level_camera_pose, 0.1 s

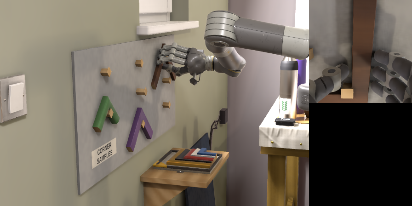R 37 209 2043, -95 -2 31, -21 -71 -67, 40, tips 0 -32 175, 30 31 178, 0 31 178, -30 31 178. Camera 1517, 0 18 98, 100 2 0
R509552761405498531479429433040t500500500i500500500m500500500r500500500

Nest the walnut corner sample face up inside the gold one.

R508552761405498530480429432041t500499501
